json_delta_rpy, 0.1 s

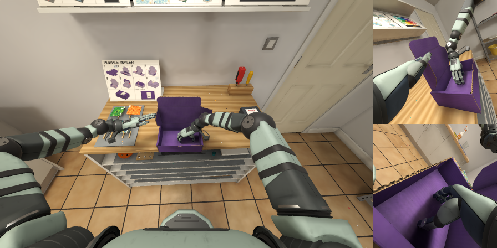R 545 1 864, 1 1 -100, -9 100 1, 65, tips 14 -1 104, 17 76 106, 3 77 105, -10 79 102. L 517 207 1003, -2 -63 -78, -60 63 -49, 26, tips 47 -87 62, 22 -121 81, 3 -130 84, -15 -122 82. Base. Head 0 50. Camera 127 2 1522, 64 0 -77, 0 -100 0

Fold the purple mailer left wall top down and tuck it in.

{"right": {"grip": 0.79}, "left": {"position": {"x": -0.2, "y": -4.5, "z": -3.5}, "rotation": {"roll": 5.0, "pitch": -3.4, "yaw": -2.9}, "grip": 0.31}}
